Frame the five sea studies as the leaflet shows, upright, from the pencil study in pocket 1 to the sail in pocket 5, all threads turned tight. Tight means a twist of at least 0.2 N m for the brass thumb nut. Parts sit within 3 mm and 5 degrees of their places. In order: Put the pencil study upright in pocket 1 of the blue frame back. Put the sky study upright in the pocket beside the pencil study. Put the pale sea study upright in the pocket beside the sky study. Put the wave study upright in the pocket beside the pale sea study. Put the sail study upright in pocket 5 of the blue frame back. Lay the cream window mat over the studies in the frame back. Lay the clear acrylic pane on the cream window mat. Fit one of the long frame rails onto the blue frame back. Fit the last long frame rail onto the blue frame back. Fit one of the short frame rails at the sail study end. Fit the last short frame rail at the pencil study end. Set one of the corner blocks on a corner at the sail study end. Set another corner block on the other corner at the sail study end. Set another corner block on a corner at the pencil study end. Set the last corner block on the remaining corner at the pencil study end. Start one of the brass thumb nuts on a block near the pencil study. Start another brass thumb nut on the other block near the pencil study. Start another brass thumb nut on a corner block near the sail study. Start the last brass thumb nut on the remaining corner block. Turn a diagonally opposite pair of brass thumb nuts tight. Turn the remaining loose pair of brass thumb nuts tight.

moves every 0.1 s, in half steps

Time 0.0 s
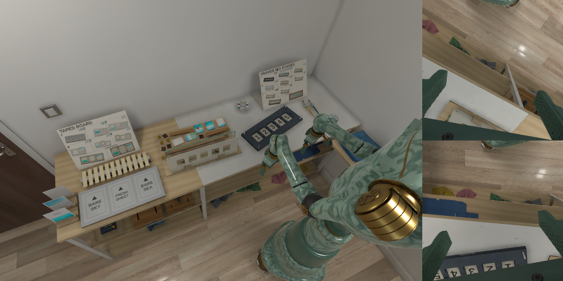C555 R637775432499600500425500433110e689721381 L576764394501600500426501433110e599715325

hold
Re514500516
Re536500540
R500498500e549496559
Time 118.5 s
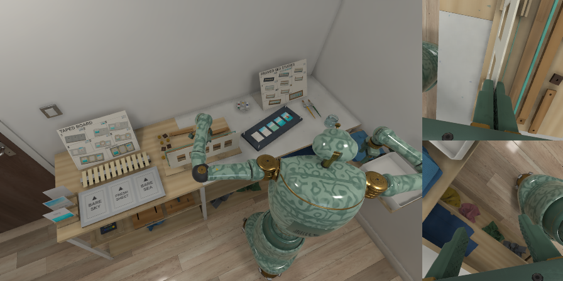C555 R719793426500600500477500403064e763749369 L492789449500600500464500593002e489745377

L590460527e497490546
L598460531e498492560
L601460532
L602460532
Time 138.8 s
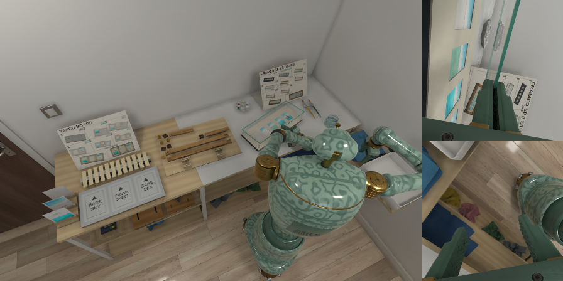C555 R719793426500600500477500403064e763749369 L625822509439512578492401509003e599777452

L502508493
L499502498503500501500
hold
hold
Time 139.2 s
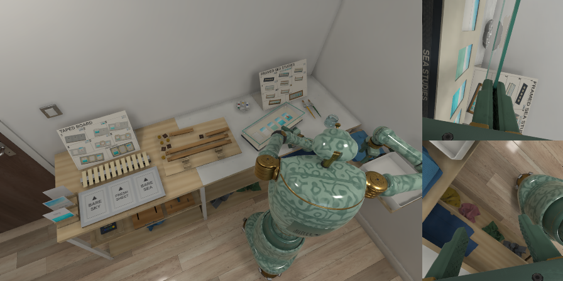C555 R719793426500600500477500403064e763749369 L626824508439512578492401509003e600778451

L499498498
L499500498502502499500
L499504498
L500506500
L500510500
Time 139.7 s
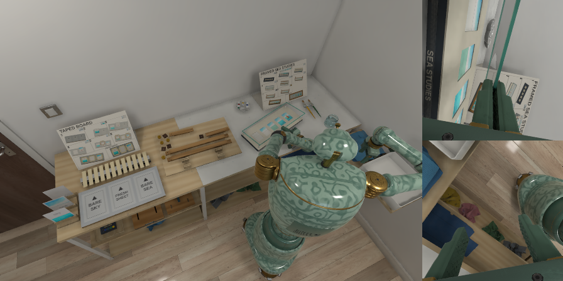C555 R719793426500600500477500403064e763749369 L626825508439512579491401509003e600779451

L500510500
L499506498
L499502498
hold
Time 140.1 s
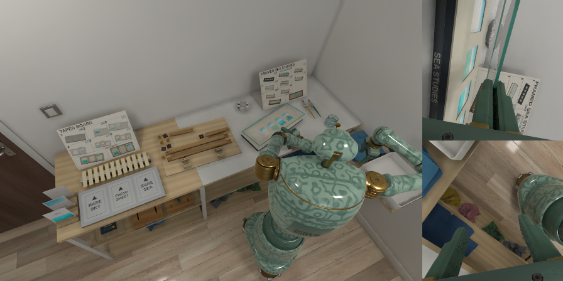C555 R719793426500600500477500403064e763749369 L626827508439512579492401509003e600780450

hold
L502506499501500502500
L501514497
L501516497
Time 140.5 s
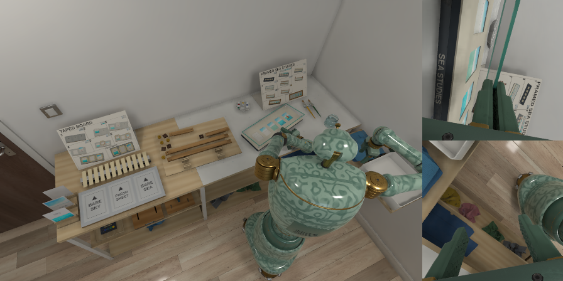C555 R719793426500600500477500403064e763749369 L626829508439512579492401509003e601781449

L500512500500500500500
L499508498
L501506497
L501504497
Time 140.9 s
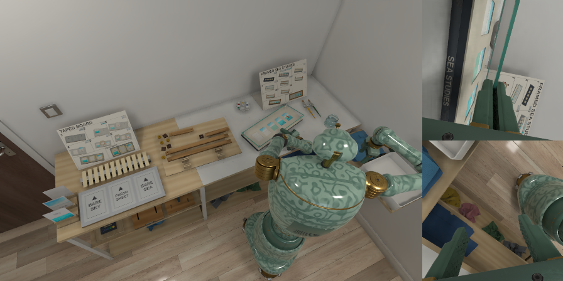C555 R719793426500600500477500403064e763749369 L626830508440513579491401509003e602782448

hold
hold
hold
L500498500500498500511
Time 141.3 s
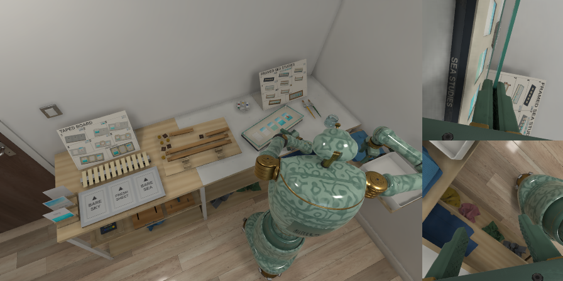C555 R719793426500600500477500403064e763749369 L626831508440513579492401510003e602782448

hold
L502498499500500500500
hold
hold
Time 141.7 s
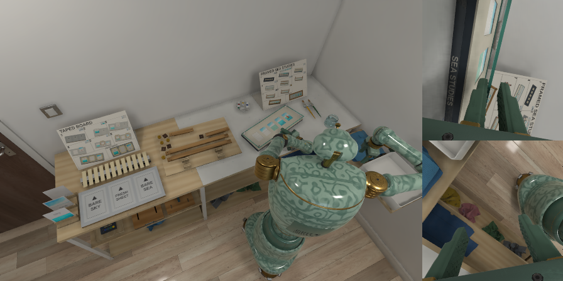C555 R719793426500600500477500403064e763749369 L626831508439514578491401511014e602782448

hold
hold
L501498496494498494500
L502498495488498489500
L504500492485498486500
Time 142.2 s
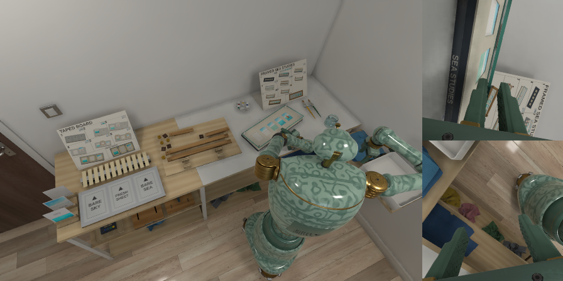C555 R719793426500600500477500403064e763749369 L626831507439519577488402515014e601781449

L506502492483498487500
L506502492483498487500
L506502492483498487500
L506504492483498487500
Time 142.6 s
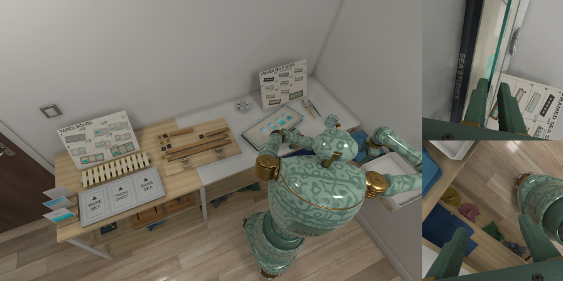C555 R719793426500600500477500403064e763749369 L627832506441533574479405525014e598778452

L506504492485498488500
L506506492488498491500
L504504492492498494500
L504502494
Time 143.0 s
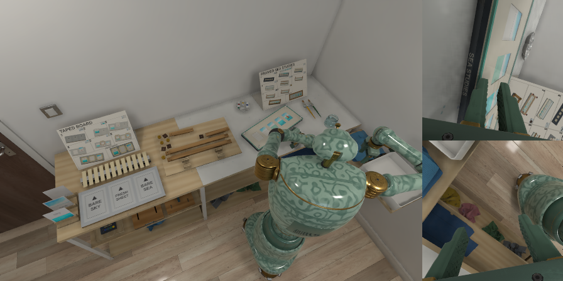C555 R719793426500600500477500403064e763749369 L629833504443545569472411535014e596776453

L504502494
L504504492
L504504492
L506500492
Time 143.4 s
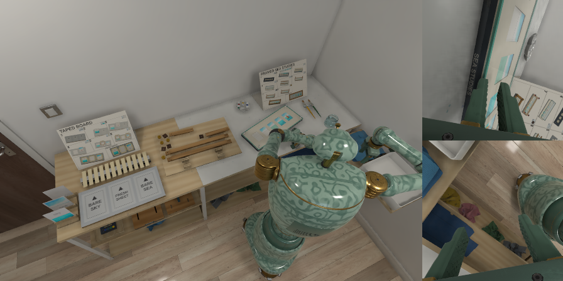C555 R719793426500600500477500403064e763749369 L629834503443545568471411535014e597777453

L507494491
L509486488
L511478488
L509464488
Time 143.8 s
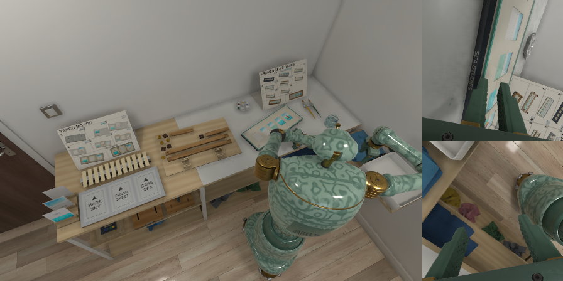C555 R719793426500600500477500403064e763749369 L631832501443545568471411535014e598776453

L507454491
L504448494
L502454495e500462511
L501472497e500470506
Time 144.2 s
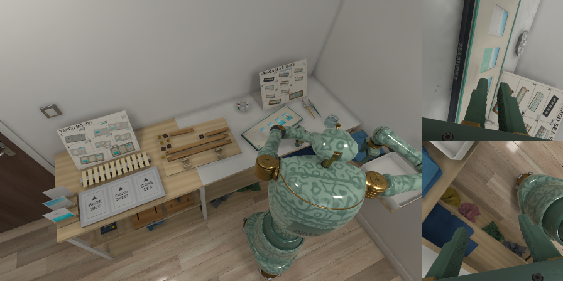C555 R719793426500600500477500403064e763749369 L633822499443546568471411535014e597770455

hold
hold
L500498500
L497496499498500501500
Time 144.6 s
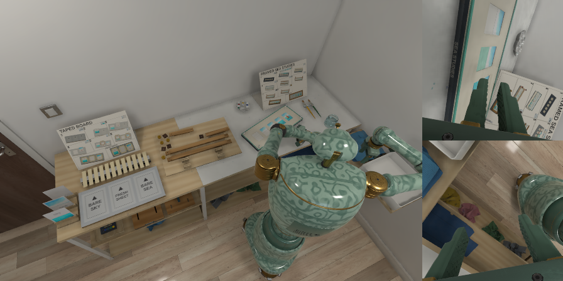C555 R719793426500600500477500403064e763749369 L633821499443546568471411535014e597768456

L480492492487506498500e468474518
L459486485473514495500e434450534
L433476473457520492500
L420468458448522491500
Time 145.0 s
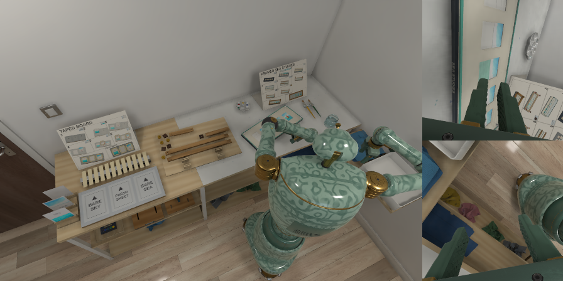C555 R719793426500600500477500403064e763748369 L623817495452563562473423558014e584760461

L414462450445524488500
L414462448444524486500
L411462447446524485500
L410462449450524486500e357496472
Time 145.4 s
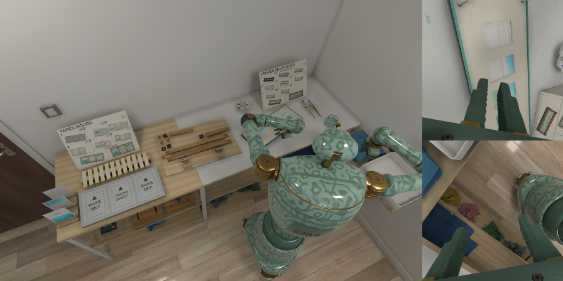C555 R719793426500600500477500403064e763748369 L605810484470587540480453586014e554754463

L406462450454526484500e362502458
L407466452459524485500e371502448
L404466451463524485500
L404468451467524486500
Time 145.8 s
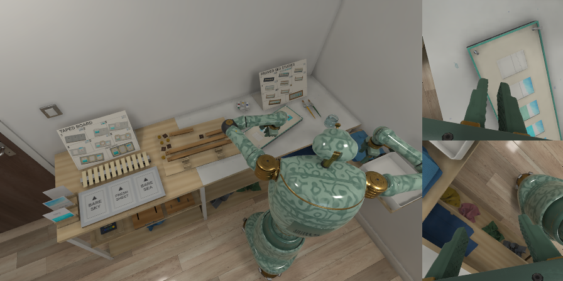C555 R719793426500600500477500403064e763749369 L586802475486597518493481598014e526754452

L405468449472524487500
L407468446476524487500
L412468442481522490500
L420472441484520491500
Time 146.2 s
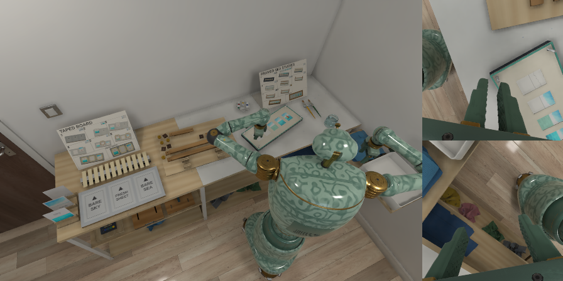C555 R719793426500600500477500403064e763749369 L570796465496600506507494600014e505752434

L435478449487516494500
L454484461492512496500
L476492479495506498500
hold
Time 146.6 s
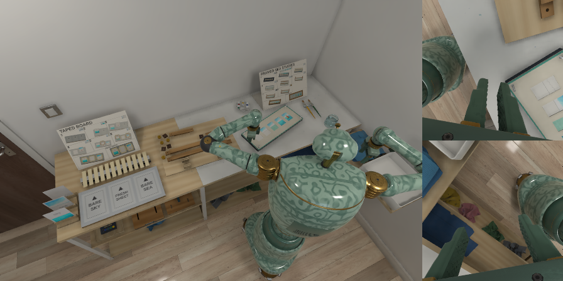C555 R719793426500600500477500403064e763749369 L560793457501600500516499599014e497750421

hold
hold
hold
B501503506
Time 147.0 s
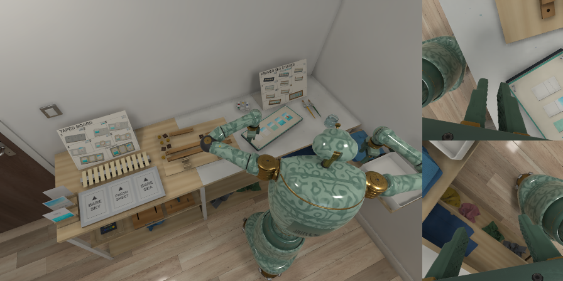C555 R719793426500600500477500403064e763749369 L559793457501600500516500599014e497750421

B503508516
B506513527
B509519539
B510525549
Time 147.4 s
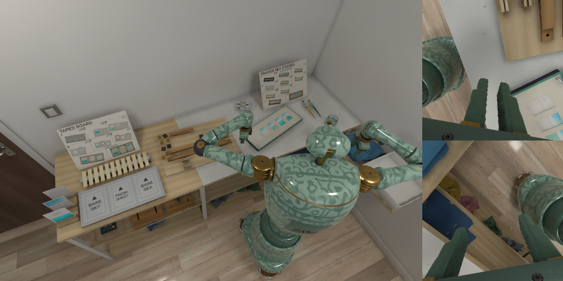C555 R710793436500600500484500401064e758749382 L548793456500600500509500600014e488750415

B512530559
B513533566
B514536573
B515539578
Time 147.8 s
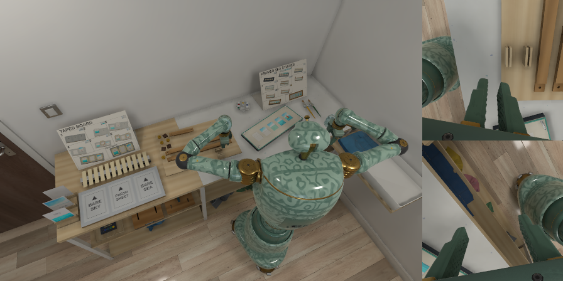C555 R676793461500600500506500400064e738749415 L514793445500600500487500599014e467750396

B515540580
B515541581
B515541581
B515540578
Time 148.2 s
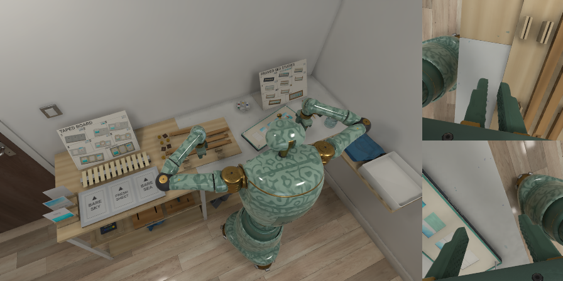C555 R634793480500600500529500404064e705749449 L480793426500600500464500593014e446750367

B515538574
B514534568
B512530561
B510526551
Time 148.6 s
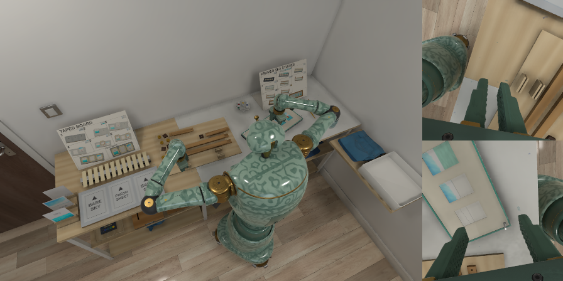C555 R601793487500600500545500411064e672749472 L459793408501600500449500586014e434750340

B508521542
L502498499 B506515531
B504509519
hold
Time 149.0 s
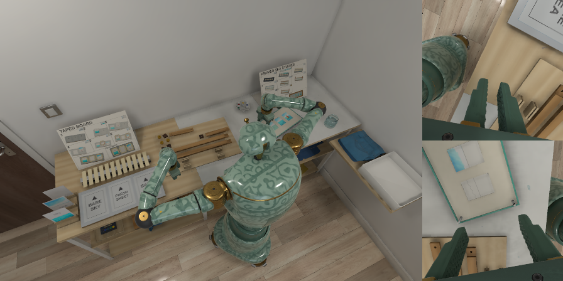C555 R582793488500600500553500415064e654749480 L448793395501600501440500580014e431750326

hold
R497500499500500500478 B500500500
R475508494500502500500
R445516490
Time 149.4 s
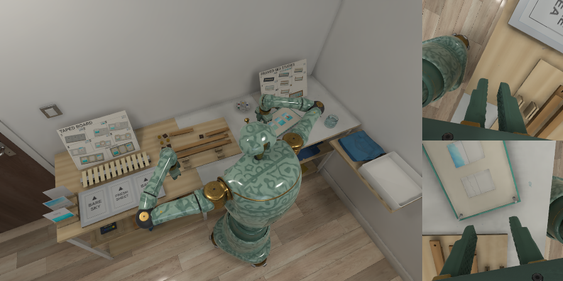C555 R579794487500600500553500415042e652749481 L448793395500600500440500580014e431750325

R414526484500504500500
R393534479500506500500
R379538475500508500500
R374538474501508502500
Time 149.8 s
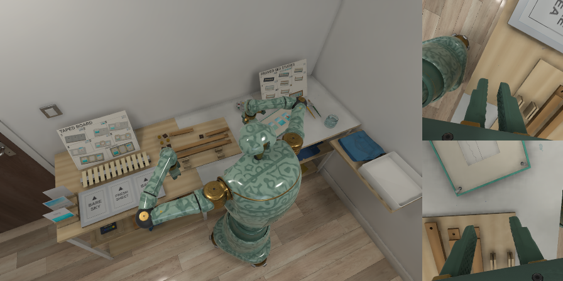C555 R556801483501600500549499413042e631752493 L448793395500600500440500580014e431750325

R374538474501508502500
R379538475501508502500
R377538476501508502500
R377536476501506502500
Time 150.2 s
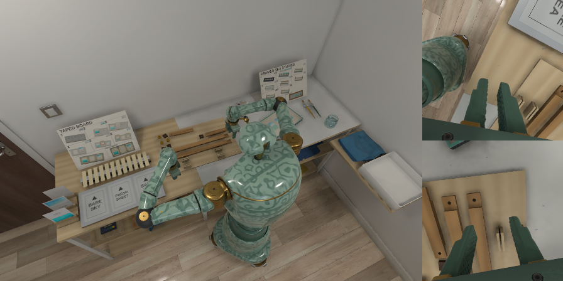C555 R530809478501600500544499410042e603756497 L448793395500600500440500580014e431750326

R374538474501506502500
R377538476501508504500
R377538476501508504500
R377538476501508502500
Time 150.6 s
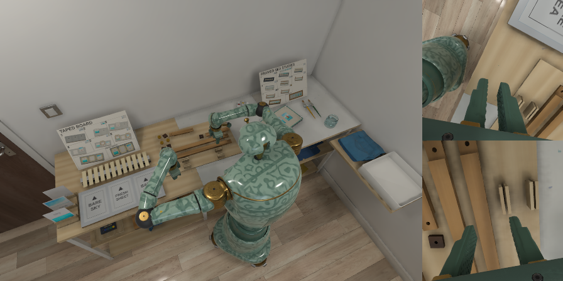C555 R504817473501600500539499408042e577761492 L448793395500600500440500580014e431750325

R379536477501506502500
R386536479501506504500
R414534484501506504500
R445530490
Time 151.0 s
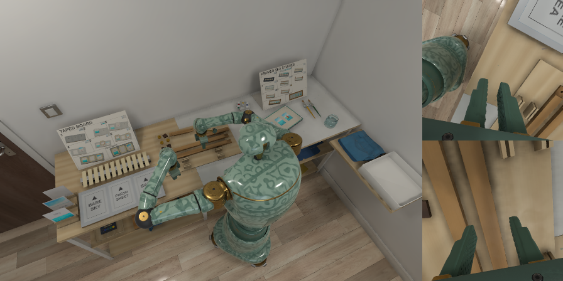C555 R484825469501600499535499406042e556765479 L448793395500600500440500580014e431750325

R473518497
hold
hold
hold
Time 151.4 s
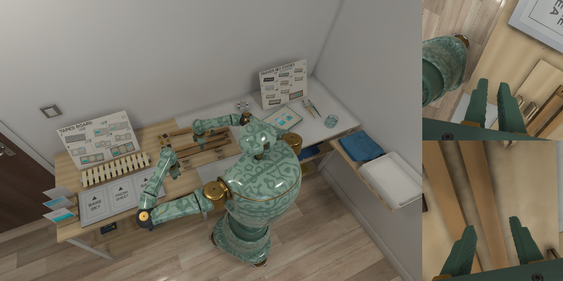C555 R481826469500600500535500406042e553767476 L448793395500600500440500580014e431750325

R497518503
R491536505500502500500
R491544503
R492540503
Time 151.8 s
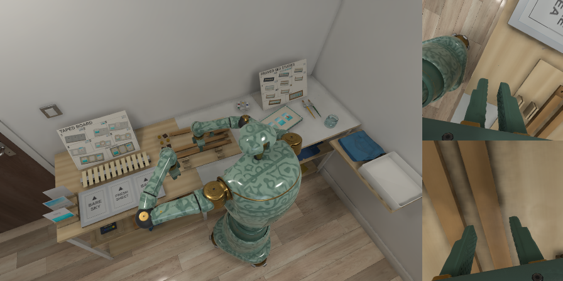C555 R480834469501600499534499406042e552770474 L448793395500600500440500580014e431750325

R497534503
R498528501
R500524500
R500522500
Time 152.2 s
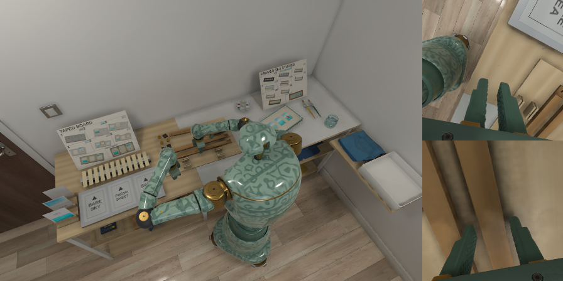C555 R479840470500600500534499406042e551774471 L448793395500600500440500580014e431750325

hold
hold
hold
R500500500500500500460
R500500500500500500460
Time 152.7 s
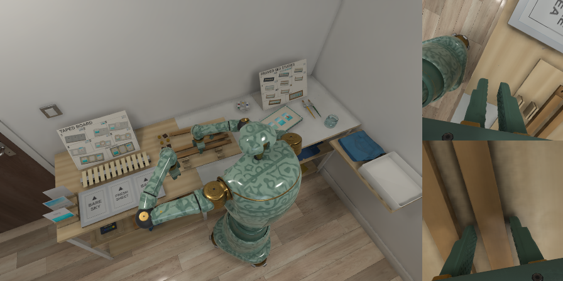C555 R479841470500600500534500406035e551774471 L448793395500600500440500580014e431750325

R502500499500500500465
hold
hold
hold
R502478499
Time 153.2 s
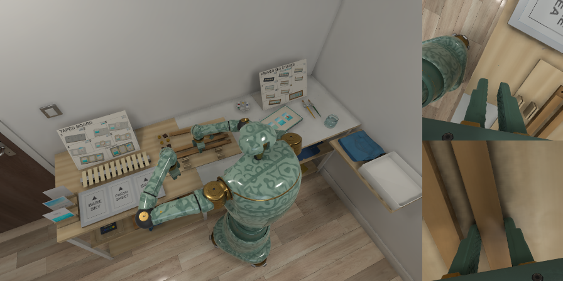C555 R479841470500600500534500406030e551774471 L448793395500600500440500580014e431750325

R503456501
R513444512
R531444527499498498500
R554448545498496494500
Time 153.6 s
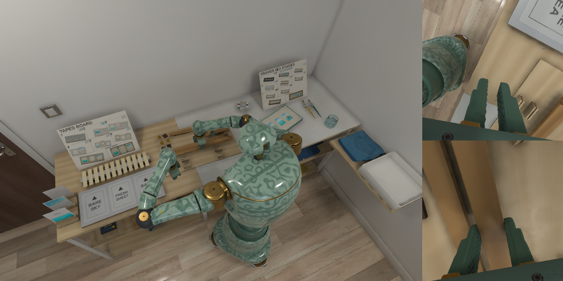C555 R481832471500600500535500406030e554770476 L448793395500600500440500580014e431750325

R569452556497494492500
R579458561497494492500
R583460560496494495500
R588464558497492497500
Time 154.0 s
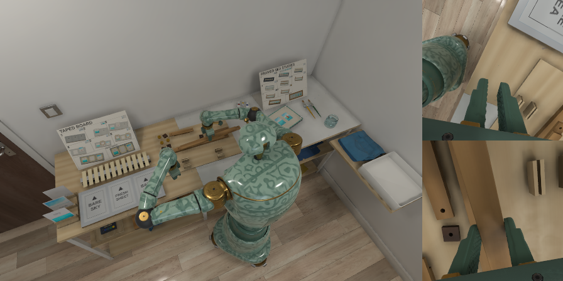C555 R498822484504600498539497408030e568765487 L448793395500600500440500580014e431750325

R591468555497492497500
R595472553497494497500
R595476551497494499500
R596480549497492499500
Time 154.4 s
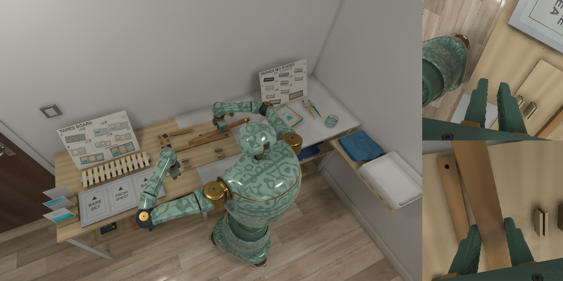C555 R517816496505600497544495410030e587762495 L448793395500600500440500580014e431750325

R597484546498492501500
R599488546498494501500
R600492543498494501500
R600496543499494503500
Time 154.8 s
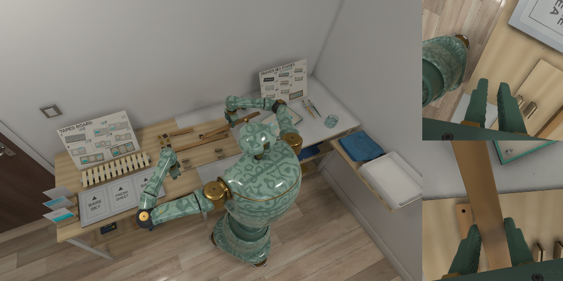C555 R537814505504600496549495413030e607761497 L448793395500600500440500580014e431750325

R602500542499494503500
R602502542501494502500
R600504543501494502500
R598506544503494501500
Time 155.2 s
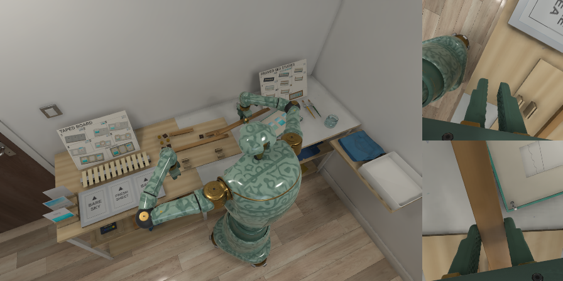C555 R558814514502600496553496415030e626761494 L448793395500600500440500580014e431750325

R599510546503494501500
R598512548503494501500
R596514549503494501500
R594518550503494501500
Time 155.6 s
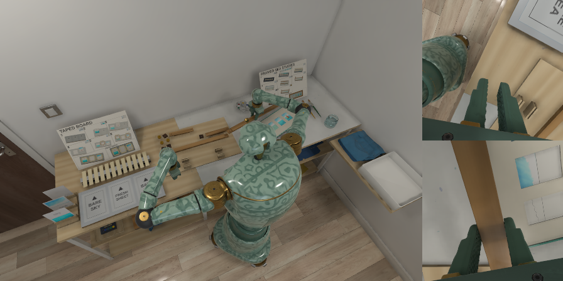C555 R578817524500600497557498418030e640761488 L448793395500600500440500580014e431750325

R593520552504494501500
R588520552504494499500
R581520550504494499500
R560524538
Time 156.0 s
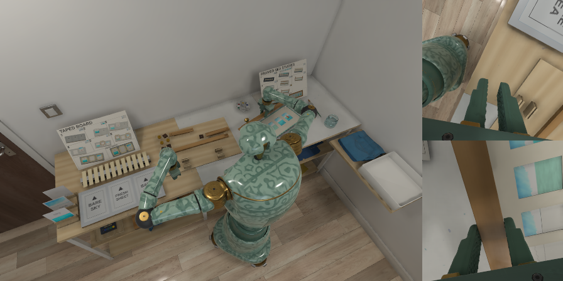C555 R596822535500600499561499421030e647761484 L448793395500600500440500580014e431750325

R538526523502498499500
R516516509
hold
hold
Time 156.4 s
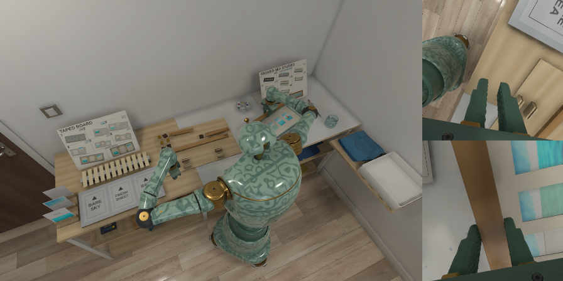C555 R602826538500600500562500422030e648762483 L448793395500600500440500580014e431750325

hold
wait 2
R501506491
R502514487502502499500
R502514489
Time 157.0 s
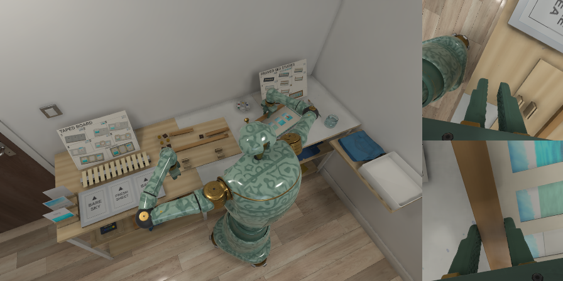C555 R602828537501600501561500421030e649762483 L448793395500600500440500580014e431750325

R502510495
R501506497
hold
hold
hold
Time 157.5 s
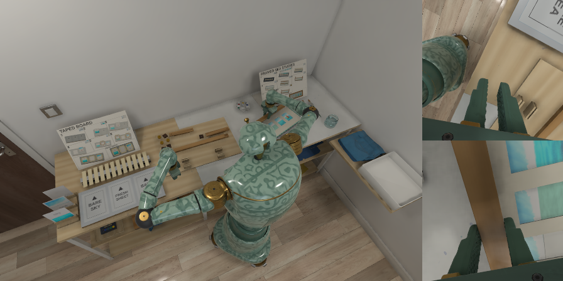C555 R602829536501600501561500421030e649762482 L448793395500600500440500580014e431750325

R500502500
R501504502
R503508501
R502510499
